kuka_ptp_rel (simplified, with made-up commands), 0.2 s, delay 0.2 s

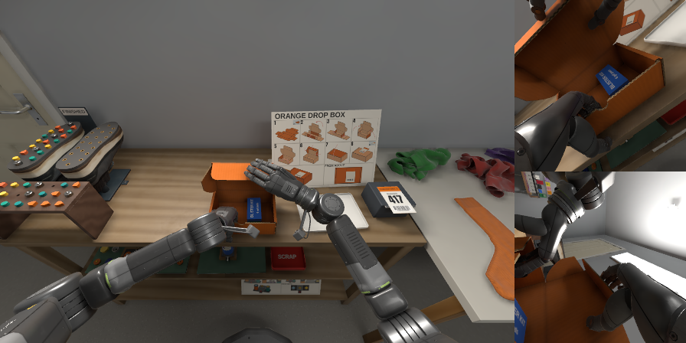R joints 21 16 -23 94 113 -37 -122, 522 -2 972, 75 60 -28, -25 65 72, 69, tips 13 5 124, 21 90 125, 4 88 125, -12 89 122, -27 89 109. L joints 35 32 -60 116 11 -81 61, 427 85 816, 4 -3 -100, -100 7 -5, 46, tips 15 -17 124, 21 -79 125, 4 -77 125, -12 -78 122, -28 -80 109. Torso joints 312. Base. Head 0 42. Camera 83 0 1409, 73 0 -69, 0 -100 0

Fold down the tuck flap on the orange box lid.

R: PTP_REL {A1 -0.32, A2 0.65, A3 -0.52, A4 1.45, A5 0.13, A6 0.86, A7 0.33}
R: GRIP(65.1)
L: PTP_REL {A1 -0.10, A2 0.01, A3 -0.05, A4 -0.06, A5 -0.10, A6 0.12, A7 0.04}
L: GRIP(49.7)
L: SET_index({index_x 0.0, index_y 0.0, index_z 1.1})
SET_torso({t1 0.9})
